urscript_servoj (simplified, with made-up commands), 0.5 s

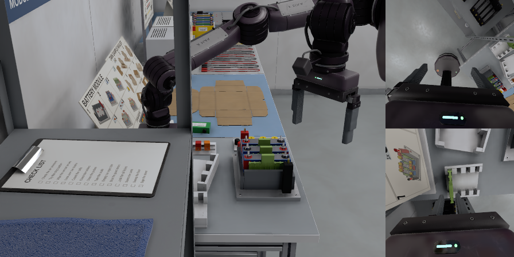R joints 81 38 -114 32 -68 20 40, 582 -480 174, 0 0 -100, -77 64 0, 28. L joints 121 5 -112 79 -78 34 161, 512 -5 438, 0 0 -100, 0 -100 0, 110. Torso joints 917. Base. Camera 1227 492 829, -56 -71 -42, -78 62 -2
right: servoj([1.4188, 0.6624, -1.9841, 0.5641, -1.1784, 0.3474, 0.6947])
right: rq_move(191)
left: servoj([2.1190, 0.0883, -1.9481, 1.3794, -1.3654, 0.5927, 2.8179])
left: rq_move(0)
set_torso([0.917])
set_base([0.000, 0.000, 0.0000])

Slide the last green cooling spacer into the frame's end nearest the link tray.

right: servoj([1.3908, 0.6661, -1.9704, 0.5759, -1.1542, 0.3323, 0.7065])
left: servoj([2.1188, 0.0881, -1.9485, 1.3781, -1.3655, 0.5932, 2.8173])
set_base([0.000, 0.000, 0.0004])
